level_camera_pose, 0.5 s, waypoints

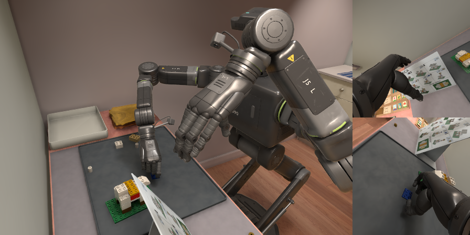R -68 630 695, 0 100 0, 29 0 -96, 27, tips 16 18 106, 16 76 107, 6 43 74, -10 40 66, -22 39 60. L 62 260 381, 0 100 0, 84 0 54, 96, tips 15 12 123, 21 -106 124, 4 -106 125, -13 -107 122, -28 -104 102. Base. Camera 656, 1 48 88, 100 -2 0
R483658424500600500529500404027t500500500i500500500m500500500r500500500l500500500 L515565345500600500584500554096t500500500i500500500m500500500r500500500l500500500 B500500500

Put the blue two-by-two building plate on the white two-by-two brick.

R483664424500600500529500404026r500499500
